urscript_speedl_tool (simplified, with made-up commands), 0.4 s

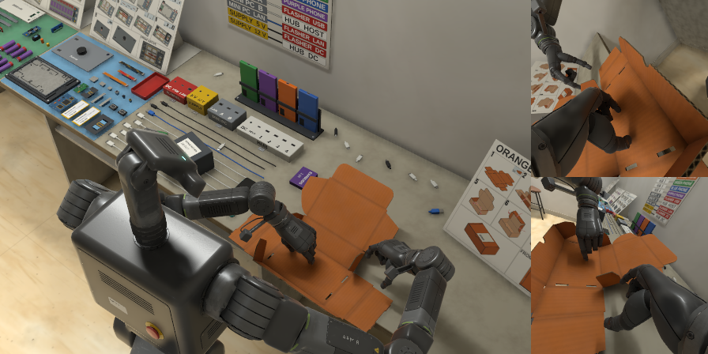R 241 1453 1016, -30 95 8, -35 -19 92, 51, tips 15 2 125, 15 92 125, 6 44 74, -10 40 66, -21 39 60. L 49 1502 1102, 16 97 18, -77 1 64, 33, tips 13 -12 124, 15 -77 125, 6 -44 73, -10 -40 65, -22 -39 58. Base. Camera 2299, -2 73 68, 100 3 0

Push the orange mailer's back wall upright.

right: speedl(in_tool([-0.018, 0.004, 0.032, -0.11, 0.46, 0.57]), a=5)
right: rq_move(120)
right: set_thumb([0.000, 0.000, 0.000])
right: set_index([0.000, 0.000, 0.000])
right: set_middle([0.000, 0.000, 0.000])
right: set_ring([0.000, 0.000, 0.000])
right: set_little([0.000, 0.000, 0.000])
left: speedl(in_tool([0.000, 0.000, 0.000, 0.00, 0.00, 0.00]), a=5)
left: rq_move(173)
left: set_thumb([0.000, 0.000, 0.000])
left: set_index([0.000, 0.000, 0.000])
left: set_middle([0.000, 0.000, 0.000])
left: set_ring([0.000, 0.000, 0.000])
left: set_little([0.000, 0.000, 0.000])
set_base([0.000, 0.000, 0.000])
